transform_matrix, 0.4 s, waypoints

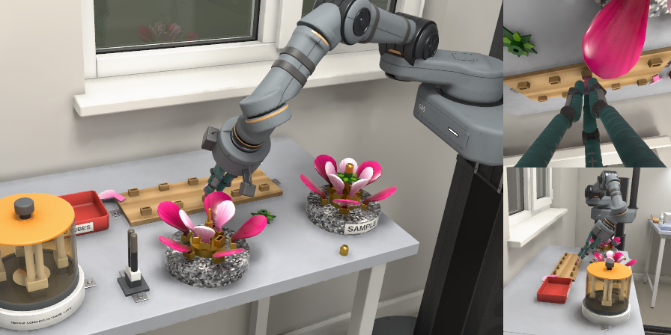R 643 13 67, 13 -56 -82, 74 60 -30, 10. Base. Camera 950 1155 746, -28 -84 -47, -96 28 7
matrix: -0.660 0.740 0.131 0.643 0.567 0.605 -0.560 0.013 -0.493 -0.295 -0.818 0.067; gripper: 0.010
base: 0.000 0.000 0.000

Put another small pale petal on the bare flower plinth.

matrix: -0.668 0.731 0.139 0.644 0.558 0.616 -0.555 0.019 -0.492 -0.293 -0.820 0.110; gripper: 0.000
